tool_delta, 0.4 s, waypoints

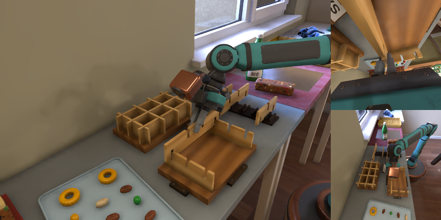R 73 425 620, -39 81 -43, 74 0 -67, 8. Camera 1488, -2 50 87, 100 4 0

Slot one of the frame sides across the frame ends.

R508501511500500501492
